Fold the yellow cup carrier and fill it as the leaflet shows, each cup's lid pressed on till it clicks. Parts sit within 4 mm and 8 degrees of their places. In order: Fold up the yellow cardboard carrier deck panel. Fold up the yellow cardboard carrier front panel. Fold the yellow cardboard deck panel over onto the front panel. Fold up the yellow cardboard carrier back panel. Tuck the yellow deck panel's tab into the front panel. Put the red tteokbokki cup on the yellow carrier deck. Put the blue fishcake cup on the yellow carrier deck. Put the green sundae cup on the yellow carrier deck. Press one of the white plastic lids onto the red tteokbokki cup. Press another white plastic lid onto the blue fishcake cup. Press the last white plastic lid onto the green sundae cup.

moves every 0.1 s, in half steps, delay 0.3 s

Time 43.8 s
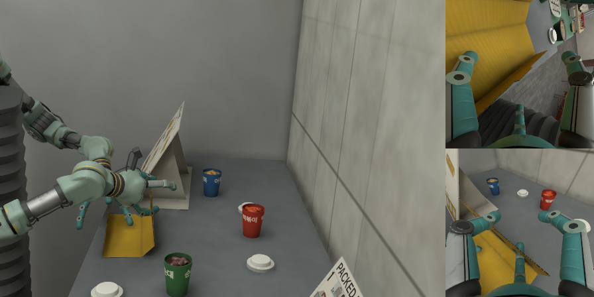C517 R465635577563534570554546430074t500456646i538522647m460524647e367636508 L426662592526558423520418446142t500582647i571459646m429459647e354623679

R498494500
R494490500
R494488500 Li495490498
R494490500
Rm504495499
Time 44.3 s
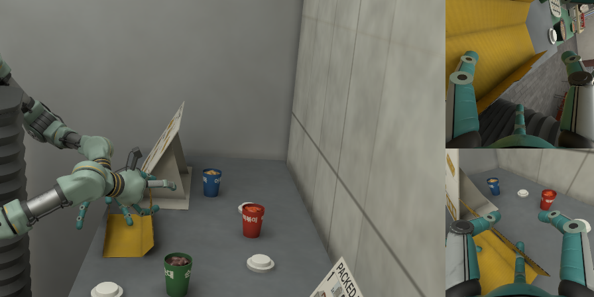C517 R465635577563534570554547430073t500456646i538522647m462523647e367636508 L426662592526558423520418446142t500582647i571459647m429459647e354623679

Li496490499
Li496490499
hold
R500498500t500496500i504503500m501497500
R512508504t500487500i511507500m492502500
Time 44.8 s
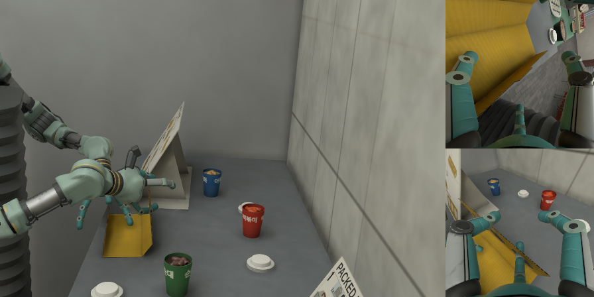C517 R465634577563534570554547430073t500456646i538522647m462522646e367636507 L427662592526558423520418446142t500582647i571459646m429459647e354623679

R522518503t500480500i518511500m482508501
R518528495t500481500i517510500m477512500
R505528482m479511499
R483516463m490506499
R468500449500500502500m500501499
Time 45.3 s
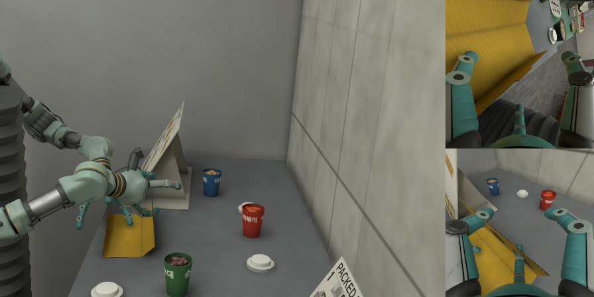C517 R467636577562534570554547430108t500437647i554531647m446529648e369635508 L426662592526558423519418446142t500582647i571459646m429459647e354623679

R474486443498496510500m505499500
R490480440499492522500
R510476438497488532500 L494500496
R526476437497486540500e580442433 L496488492
R554482450495486538500 L498458486i495491500
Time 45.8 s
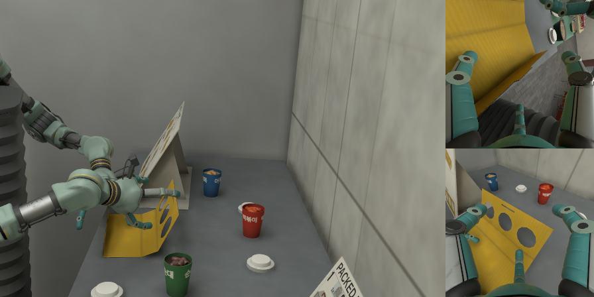C517 R464637568559537571553549430120t500432647i558534647m440534647e366632498 L426662592526558422519418446142t500582647i571459646m429459647e354623679

R581490471495488536500 L499432482
R604500496495490530500 L500430488i498500501
R615510516493492528500 L496450502i503507501
R603528535491494526500e627450572 L491480520500500498500i504508501
R584542547489496524500e609458582 L483500535502498494500i503506500
